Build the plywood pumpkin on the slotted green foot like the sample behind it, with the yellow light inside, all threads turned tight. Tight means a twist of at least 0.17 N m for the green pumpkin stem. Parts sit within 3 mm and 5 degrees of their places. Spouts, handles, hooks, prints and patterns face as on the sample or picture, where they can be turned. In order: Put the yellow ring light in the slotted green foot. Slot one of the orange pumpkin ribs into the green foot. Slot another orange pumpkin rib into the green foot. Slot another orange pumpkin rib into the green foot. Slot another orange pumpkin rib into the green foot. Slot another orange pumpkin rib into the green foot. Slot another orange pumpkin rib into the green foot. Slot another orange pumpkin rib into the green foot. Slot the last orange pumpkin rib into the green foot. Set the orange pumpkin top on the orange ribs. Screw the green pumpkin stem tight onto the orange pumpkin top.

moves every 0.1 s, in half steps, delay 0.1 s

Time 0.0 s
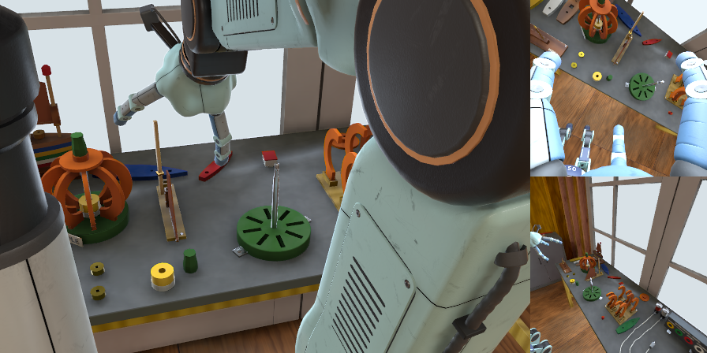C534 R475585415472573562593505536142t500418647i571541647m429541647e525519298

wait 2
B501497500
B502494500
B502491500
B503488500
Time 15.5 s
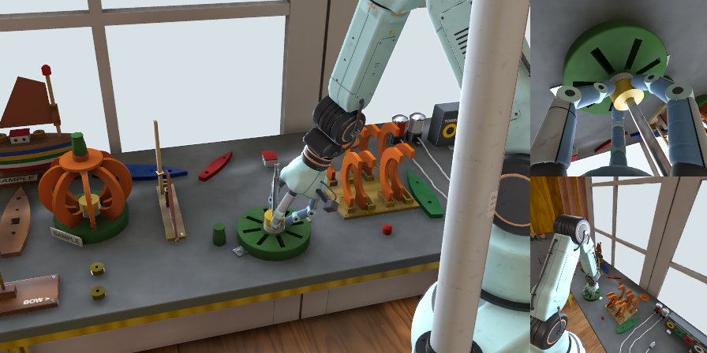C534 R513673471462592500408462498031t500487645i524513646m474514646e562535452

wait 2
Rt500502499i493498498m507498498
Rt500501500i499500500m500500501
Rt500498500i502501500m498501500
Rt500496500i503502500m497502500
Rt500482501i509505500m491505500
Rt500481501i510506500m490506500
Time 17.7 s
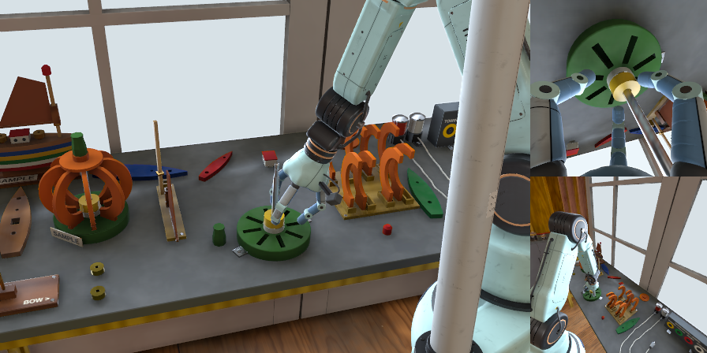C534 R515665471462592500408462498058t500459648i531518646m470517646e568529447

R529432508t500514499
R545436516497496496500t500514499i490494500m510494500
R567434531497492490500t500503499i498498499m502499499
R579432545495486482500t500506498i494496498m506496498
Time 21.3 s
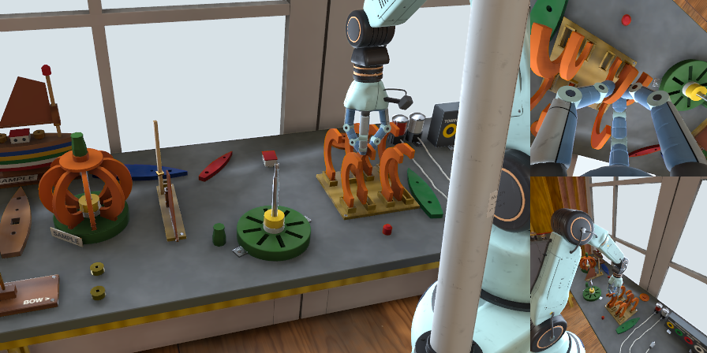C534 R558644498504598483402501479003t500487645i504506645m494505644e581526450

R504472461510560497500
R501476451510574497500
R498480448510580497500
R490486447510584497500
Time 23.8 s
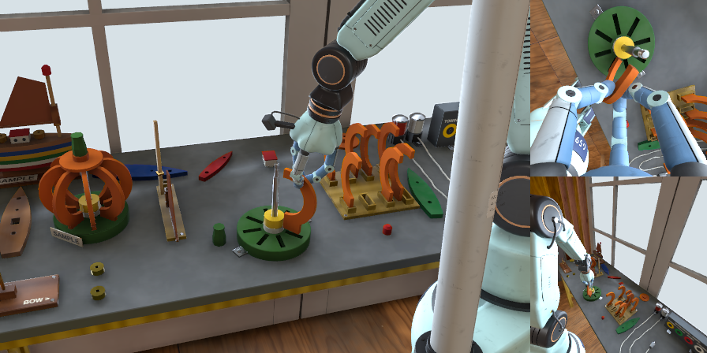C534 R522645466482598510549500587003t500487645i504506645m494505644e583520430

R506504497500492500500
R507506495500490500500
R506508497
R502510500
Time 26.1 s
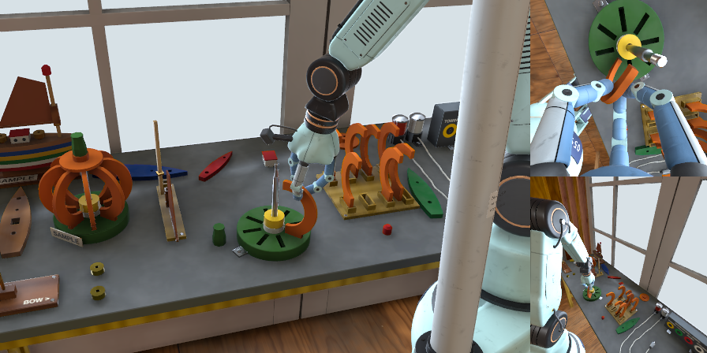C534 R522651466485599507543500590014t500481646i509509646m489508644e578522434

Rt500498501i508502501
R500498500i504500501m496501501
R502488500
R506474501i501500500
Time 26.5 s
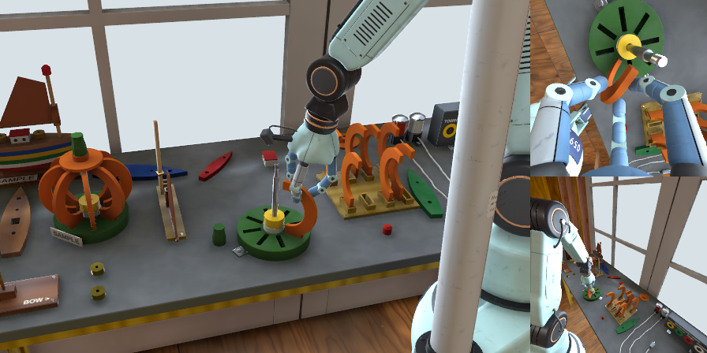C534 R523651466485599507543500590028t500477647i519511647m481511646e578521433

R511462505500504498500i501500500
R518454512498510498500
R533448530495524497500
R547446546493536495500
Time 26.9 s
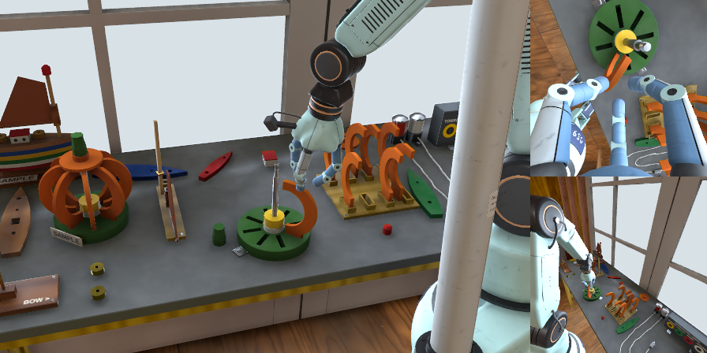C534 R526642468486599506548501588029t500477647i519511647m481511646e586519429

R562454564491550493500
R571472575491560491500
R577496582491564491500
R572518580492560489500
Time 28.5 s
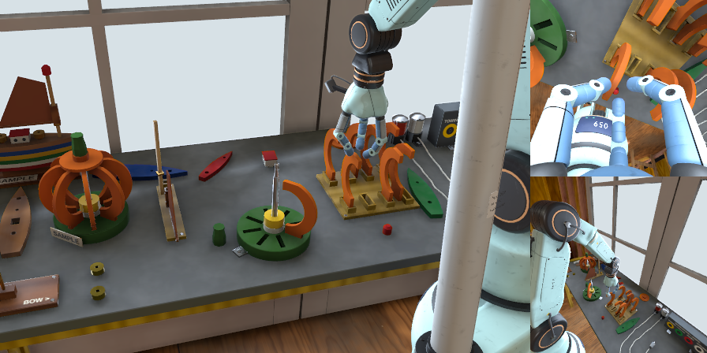C534 R554647496500600500596500527020t500483647i516509647m484509646e583523442

R500518500t500506500i495497500m504498500
R500506500t500501500i495497500m504498500
Ri495497499m499500500
Ri494496499
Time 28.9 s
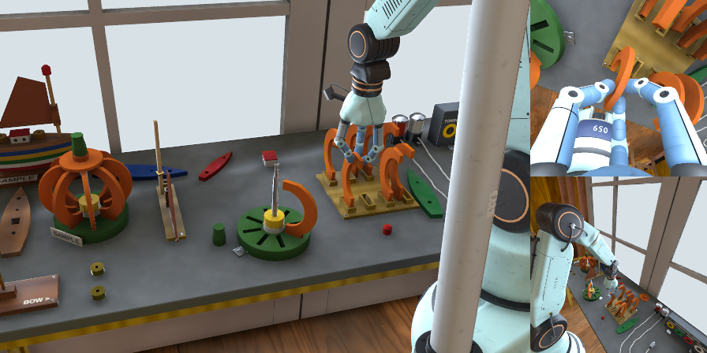C534 R554649496500600500596500527014t500485647i512508648m487508647e582524444

Ri494496499
Rt500514493i485490490m516491491
Rt500526485i473483477m530483479
Rt500534476i466478464m536479468
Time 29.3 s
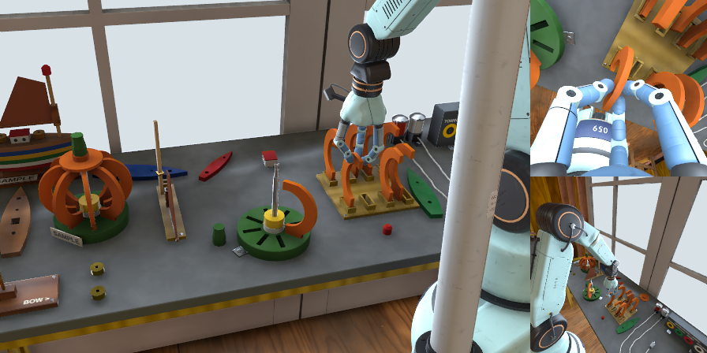C534 R554650496500600500596500527005t500487646i505506645m493506644e582524444

R500498500i469478467m529480473
R502488500m527480473
R500474500i470477468m527479474
R490462499t500531478
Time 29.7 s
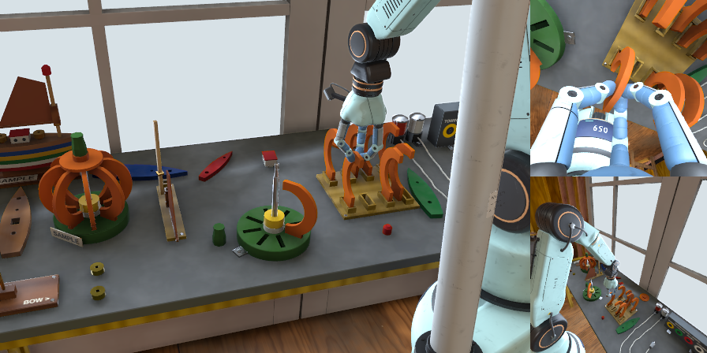C534 R554648496500600500596500527003t500488646i505506645m494506643e583523442

R476456499
R447450496i471476468m526478474
R418448492
R396460483
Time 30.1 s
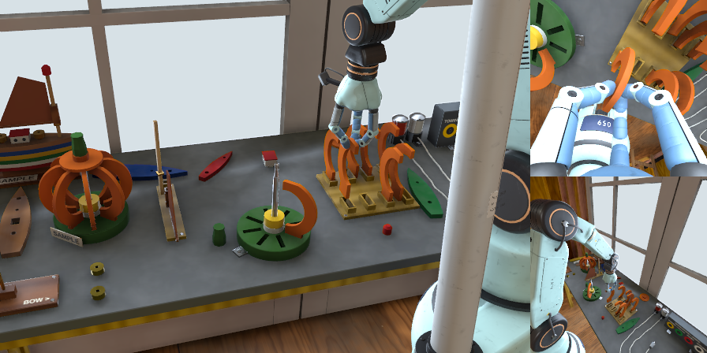C534 R543637496500600501596500527003t500488646i505506645m494506643e583522438

R385478472498498500500
R386504464
R391524457i472475468m525478474
R409534459
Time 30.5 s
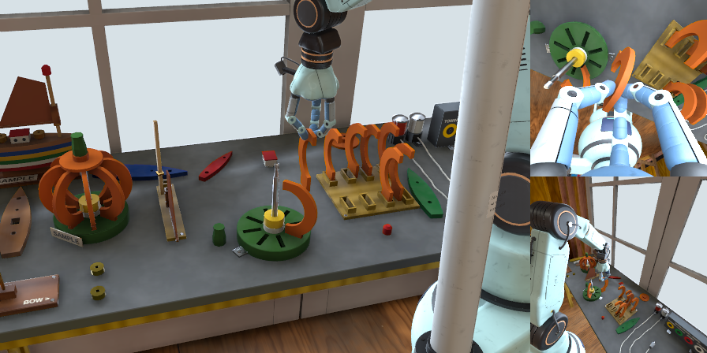C534 R519636489501600500596499528003t500488646i505506645m494506643e573525441

R426538464
R454536476
R478528489t500532477i473475469m524477475
R495514497
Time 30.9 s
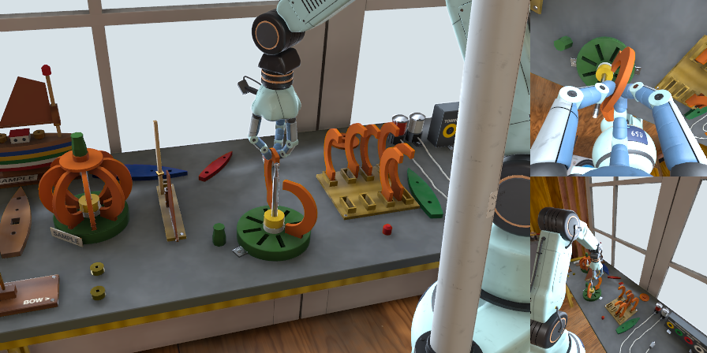C534 R508643483501600500596500528003t500488646i505506645m494506643e565529443

hold
R500500500
Ri473474469m523477476
hold
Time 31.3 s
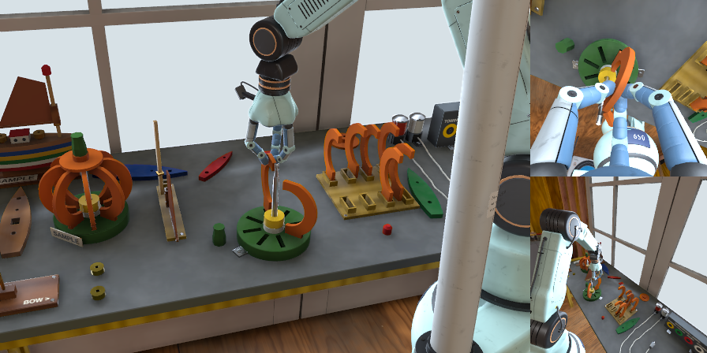C534 R508644483500600500596500528003t500488646i505506645m494506643e565529443

R500504502
R500506502
R500508502i474474469m522477477
R500510500
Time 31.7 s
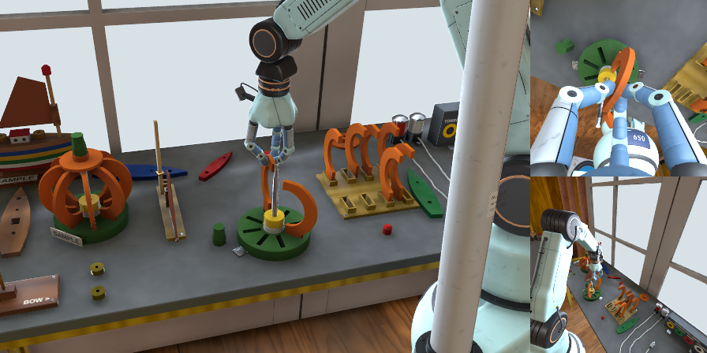C534 R508645483500600500596500528003t500488646i505506645m494506643e564530444

R500512500
R500510500t501532476i475473470m521477478
R500510500
R498512500500500498500
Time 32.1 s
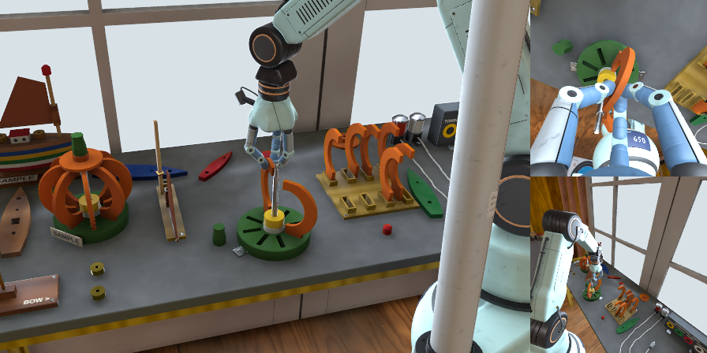C534 R508647483500600500596500528003t500487646i505506645m494506643e563531445

R498512500
R500512500t501533476m520477479
R500512500
R500512500
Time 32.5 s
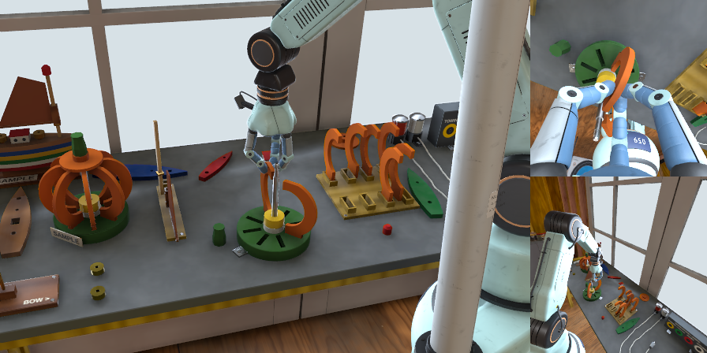C534 R508650483501600500596499528003t500487646i505506645m494506643e562532446

R500510500t501533476i476473471m519476480
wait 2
R500500500
hold
Rt501533475i477472471m518476480
hold
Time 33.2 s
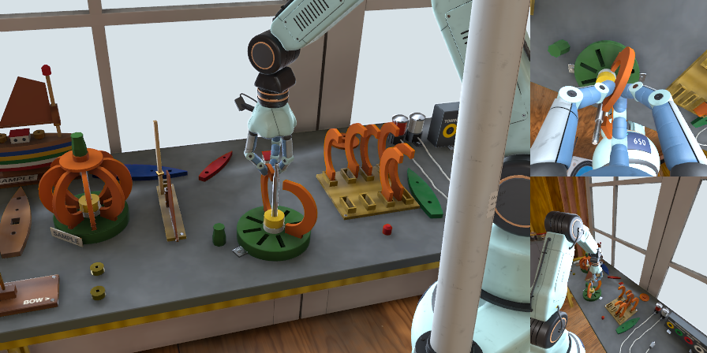C534 R508650483501600500596499528004t500487646i505506645m494505644e561532446

hold
Rt501533475i477472472m517476481
Rt500520489i483485486m511486491
R500502500t500502499i499498499m501499499
Rt500498500i502501500m499501500
Rt500496500i503502500m497502500
Rt500492500i511505500m492504501
Rt500491500i514506501m489504502
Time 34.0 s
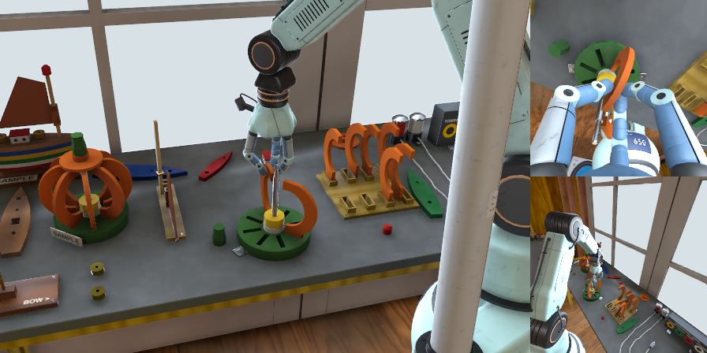C534 R508650483501600499596499528017t500480646i512509645m489509644e561532446

Rt500495500i511504501
Rt500499500m494502502
Ri501500501
Rt500501500
hold
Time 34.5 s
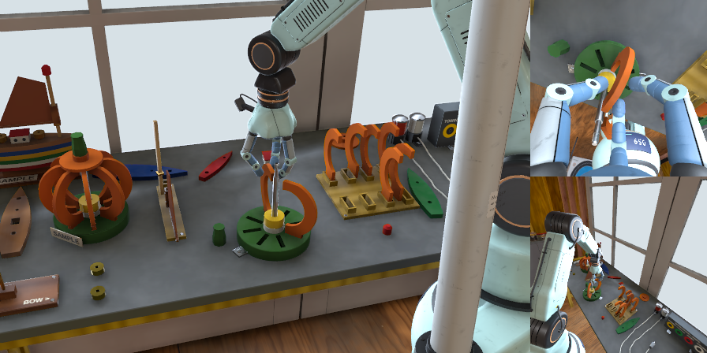C534 R508650483501600500596499528029t500477647i519512647m481511647e561532446

hold
R500488500
R500474502
R505464505
R512458514498500500500
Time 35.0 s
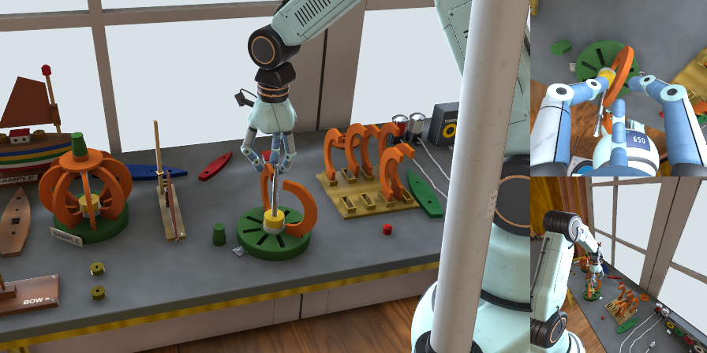C534 R508644484501600499596499528029t500477646i519512647m481511647e564530444

R529452532494500499500
R544450550490500497500
R556456567487502496500
R568464579487500496500
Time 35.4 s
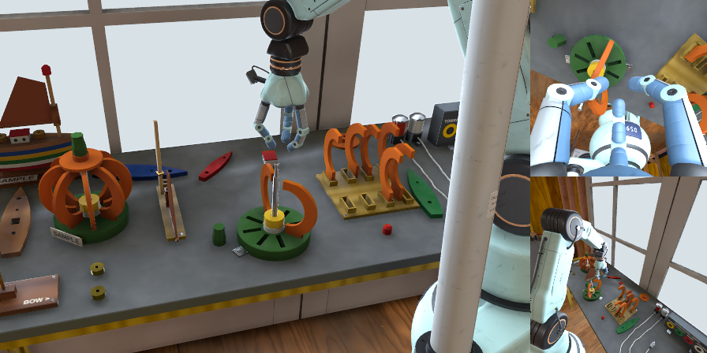C534 R517635494502600493596500527029t500477646i519512647m481511647e569529446

R575484582487500496500
R577502582487500496500
R576518580487500496500
R578526580487500496500
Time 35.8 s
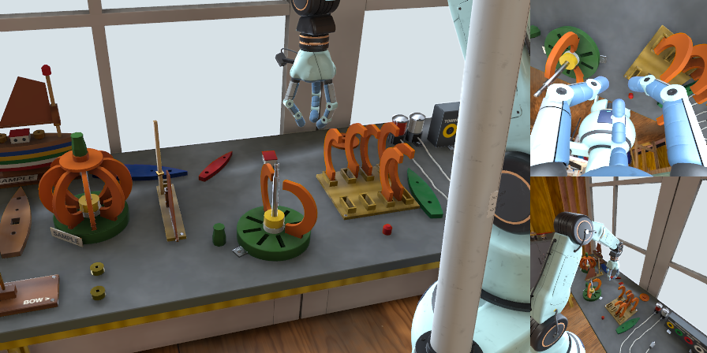C534 R536635513504598482596501527029t500477646i519512647m481511647e572533456

R569530569489500495500
R557532556493500497500
R535528535497500496500
R519520517
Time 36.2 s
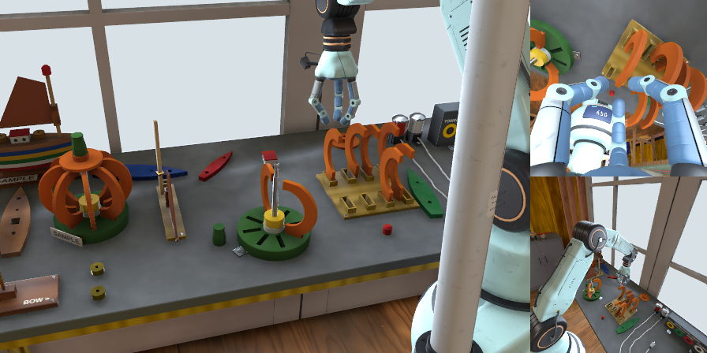C534 R546641523506597476596500527029t500477646i519512647m481511647e573539467

R507512507
R500504502500500500500
hold
hold
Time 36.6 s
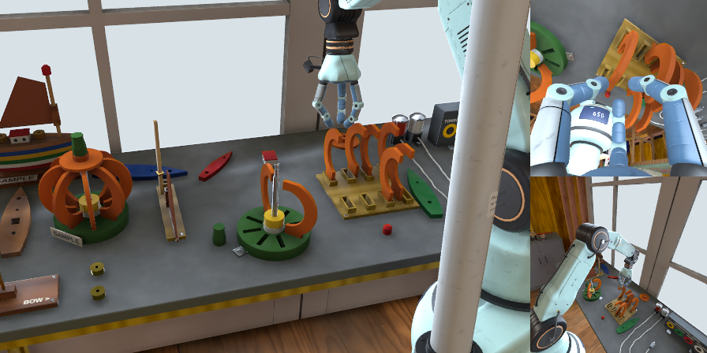C534 R547642523506597476596500527029t500477646i519512647m481511647e573540468

R500514498t500505500i495497500m504497500
R500528498500502500500
R500534500t500505500i495497500m504497500
R500532500t500505500i495497500m505498500
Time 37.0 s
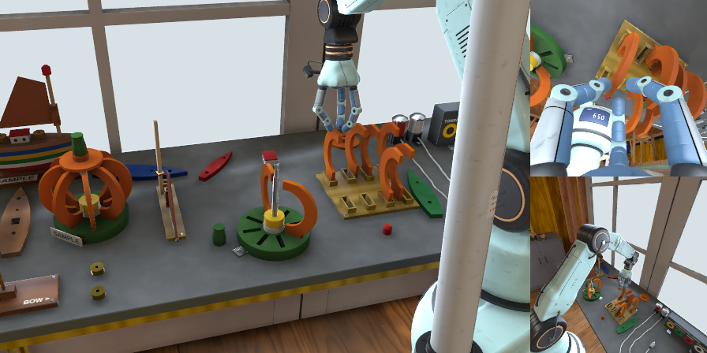C534 R547647523506597476596500526020t500482647i515509647m484509647e572542470

R500520500t500505500i495497500m505498500
Rt500505500i495497500m505498500
Rt500499500i499499500m505497500
Ri500499499m505496499
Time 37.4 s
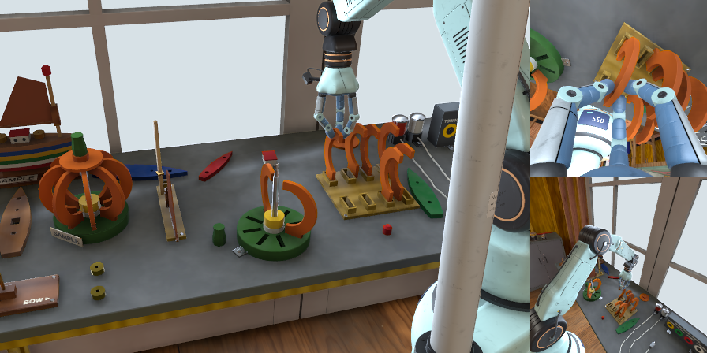C534 R547649523506597476596500526012t500484647i511507648m489507648e572543471

Rt500499499m506496499
Rm506496499
hold
Rt500513494i485491491m515490489
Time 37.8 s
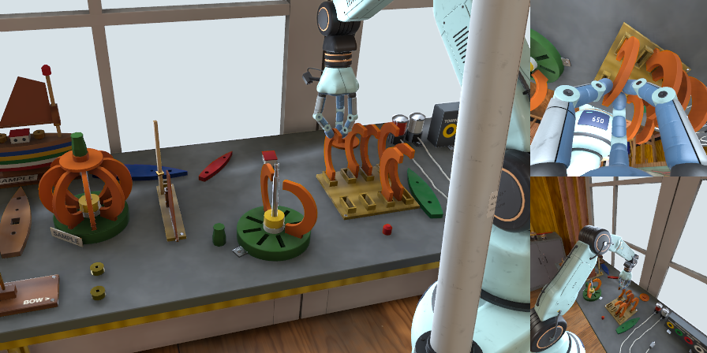C534 R547649523506597476596500526010t500483647i511507647m493505648e572543471

R500498500t500525486i472484478m527483475
R500488500t500532478i465480466m535478461
R500476498m533479464
R499466492500494502500i468481468
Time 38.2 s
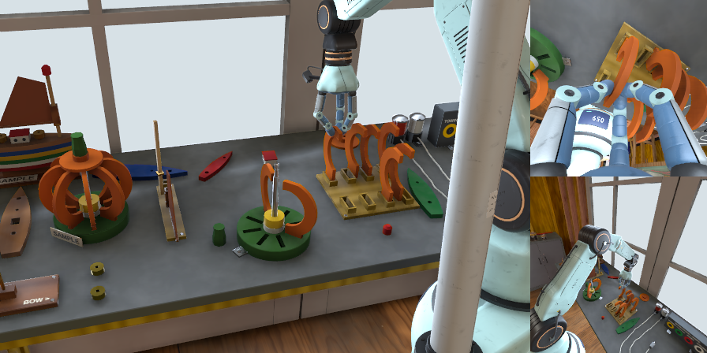C534 R547647523506597477596500526002t500486645i506505644m496505645e572542470

R495460482501484504500t500530480
R489452465503464510500
R484448446506444513500
R479440428506428515500
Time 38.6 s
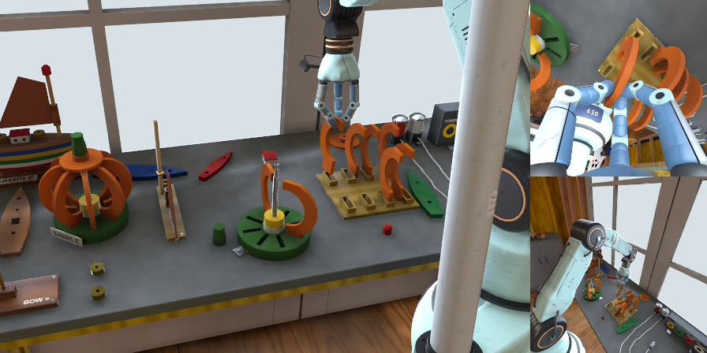C534 R544637516505598481587505550002t500486645i506505644m496505645e575534460

R478436420507420517500
R478438418509416517500
R478440418508416515500
R478442416508416511500
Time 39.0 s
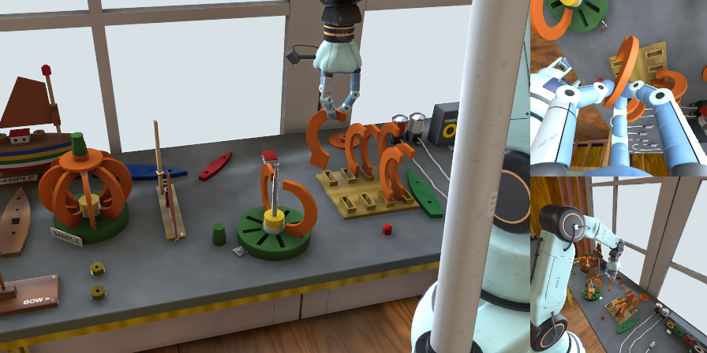C534 R539624499503600491540507591002t500486645i506505644m496505645e581523441

R477444412507416509500
R476446406509414509500
R475450400511414506500
R473464399510416503500
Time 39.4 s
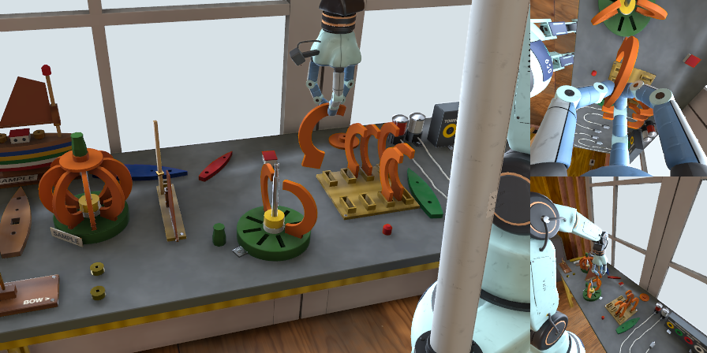C534 R534612479500600500477500597002t500486645i506505644m496505645e593517424

R468478402510416501500
R461504411510416501500
R456532421512414498500
R454560446514414496500
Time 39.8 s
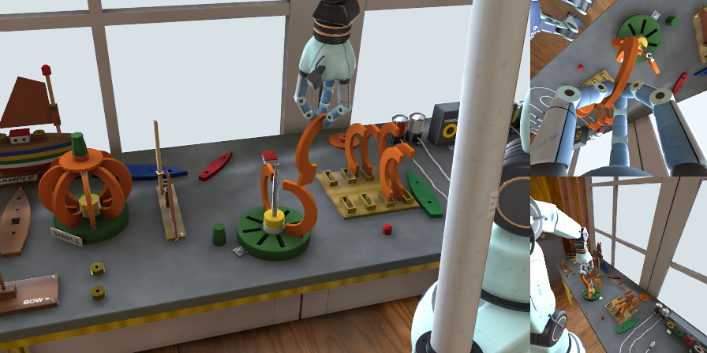C534 R525614458498599511419492558002t500486645i506505644m496505645e599517420

R454578472513416494500
R454590492513416492500
R456594504515418490500
R463588511513426490500
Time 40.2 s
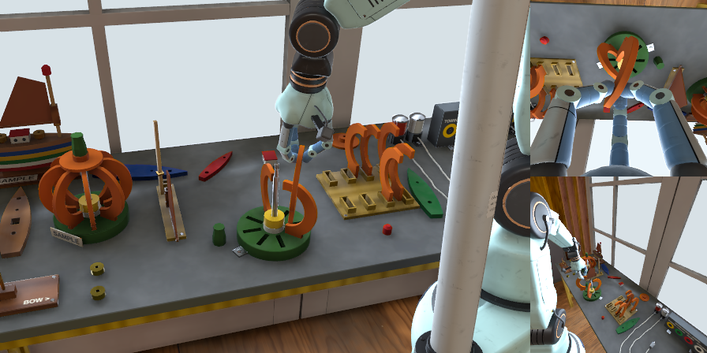C534 R516631457496598519400495506002t500486645i506505644m496505645e586518425

R472572514511440492500
R484552512508462497500
R493534507504480499500
R498516502
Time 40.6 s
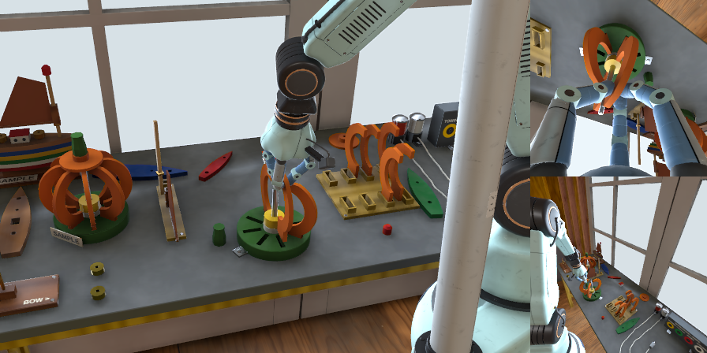C534 R512643460493597523403499474002t500486645i506505644m496505645e575521429

hold
R500500500
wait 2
R498502502500504500500
R497506505500508500500
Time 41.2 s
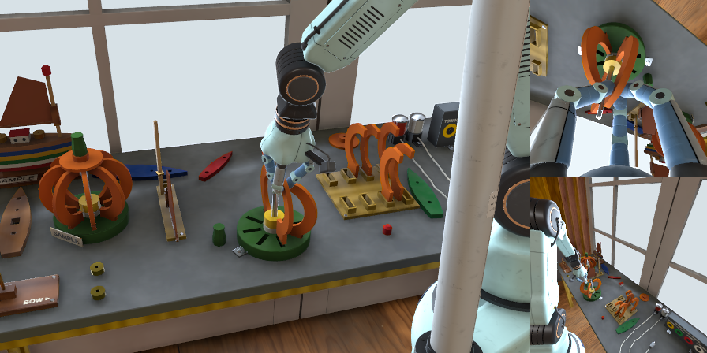C534 R512644460493597523403499474002t500486645i506505644m496505645e575522429

R497510505
R498510502502504500500
R502510500
R504510497500500500500
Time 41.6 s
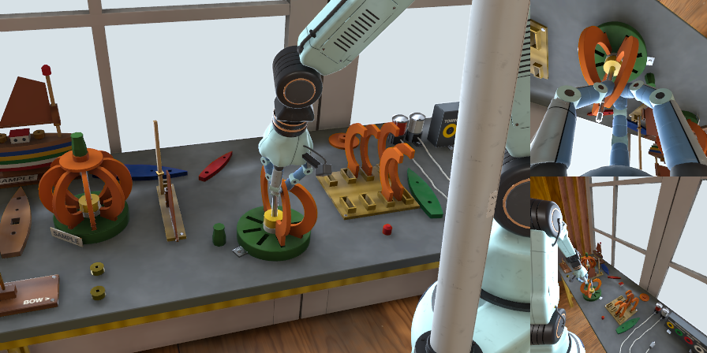C534 R511646461494597524402500478002t500486645i506505644m496505645e572522430

R504512499498498502500
R502516502
R500500502500500500500
Ri469480469
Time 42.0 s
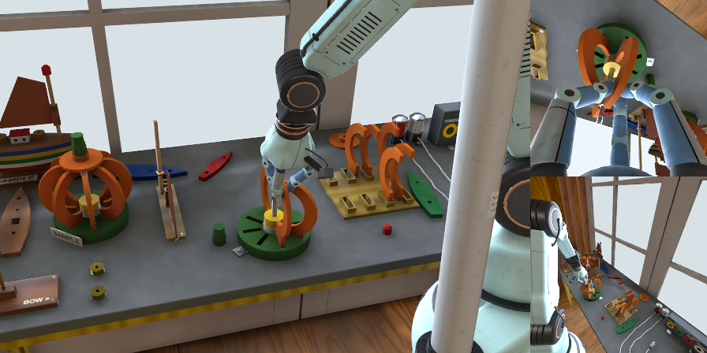C534 R512646460493597524403498478002t500486645i506505644m496505645e573522430

hold
hold
hold
hold
R502496500
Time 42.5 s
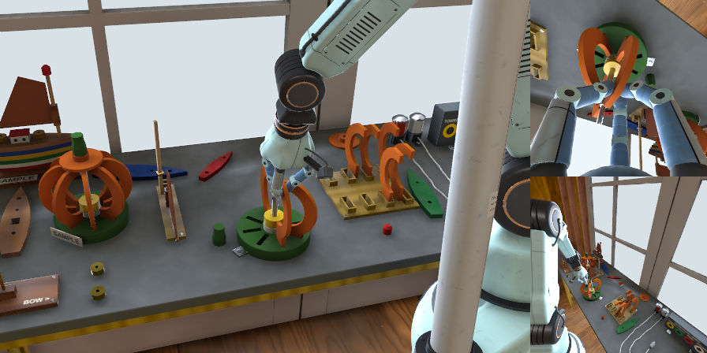C534 R512646460493597524402499478002t500486645i506505644m496505645e573522430

R502492500
R502490500
R500492498
R499498496500502500500
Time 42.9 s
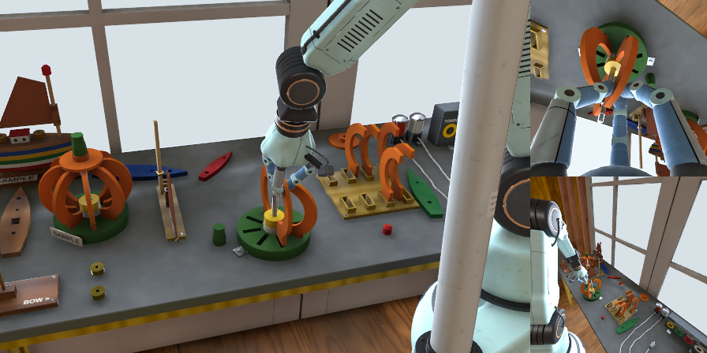C534 R512645460493597524402499478002t500486645i506505644m496505645e574522429

R500504498
R500508500
R500510502498500500500
R500510502
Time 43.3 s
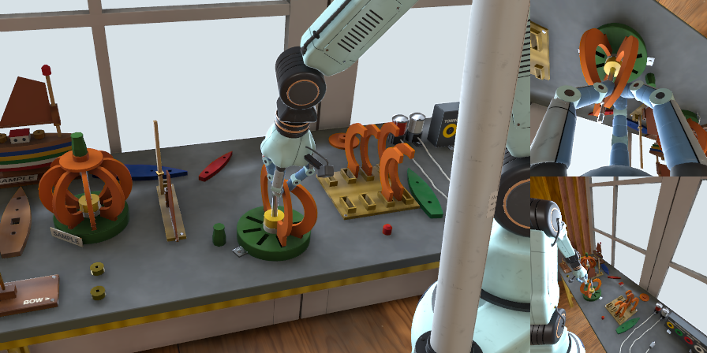C534 R512646460493597523402498479002t500486645i506505644m496505645e573522430

R500510502498500500500
R500512502498500500500
R502512502498500500500
R502512502
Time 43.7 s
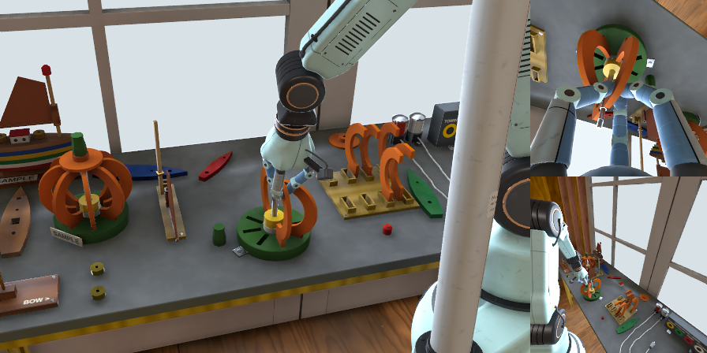C534 R512648460493597522402498479002t500486645i506505644m496505645e572523430

R500512500
R500510500
R500508500
R500504500
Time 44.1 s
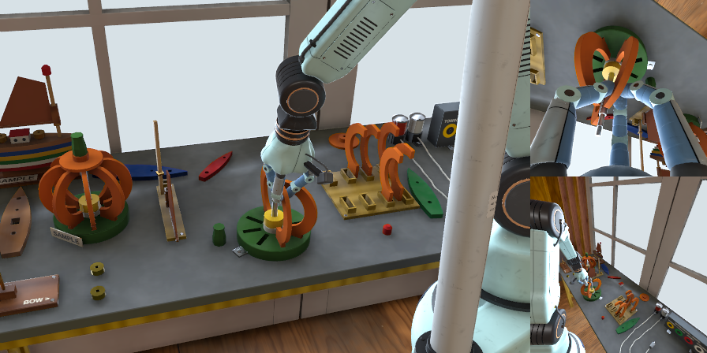C534 R512650461493597522402498479002t500486645i506505644m496505645e571523431

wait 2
Rt500517490i480488485m521486483
Rt500502499i498499499m502498499
R498502500t500498500i501501500m499501500
Rt500497500i503502500m497502500
Rt500497500i503502500m497502500
R500502500m498501500
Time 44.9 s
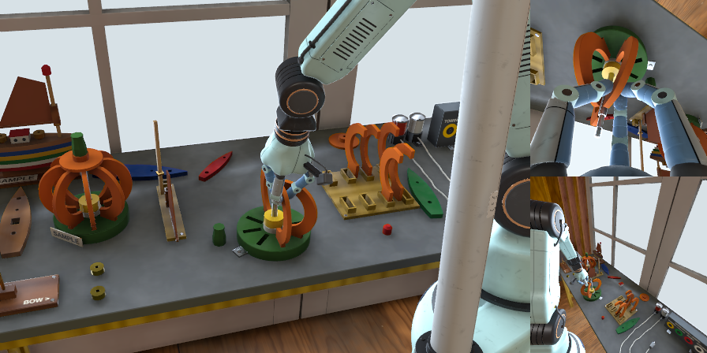C534 R512650461493597522402498479010t500482645i509507644m493507646e570523431

Rt500498500
Rt500501500i504501501m493503500
Rt500501500i505502501m492502500
Rt500500501i505502502
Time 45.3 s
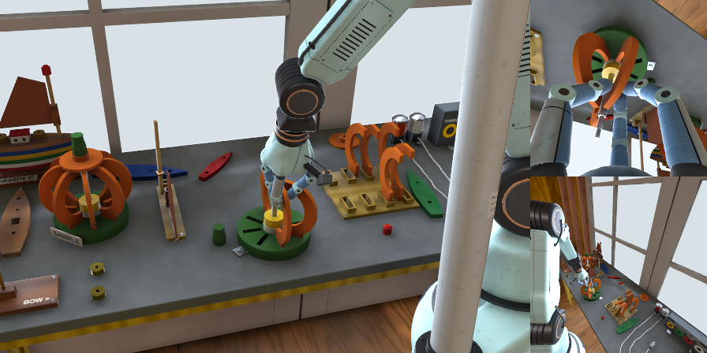C534 R512650461493597522402498479017t500482646i513509645m487509646e570523431

Rm495501501
Ri502501501
hold
Ri501500500
Ri501500500
R502494498
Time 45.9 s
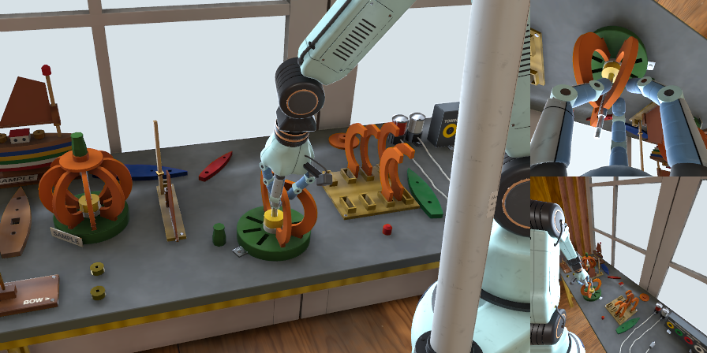C534 R512650461493597522402498479022t500481646i516510646m483510647e570523431

R503480495
R512460496498500500500t500497500i503502500m497501500
R526438500496500499500
R549432515492498497500t500497500
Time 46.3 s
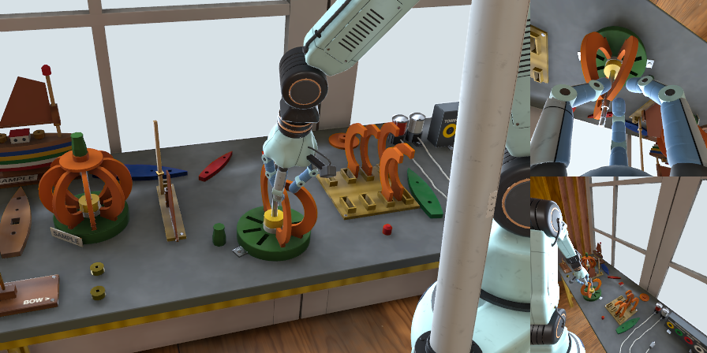C534 R515642460493598520402498479026t500479647i518511646m482511647e578521428

R576440537485496494500
R595462559480494491500
R601482570480494491500
R600496576480494491500
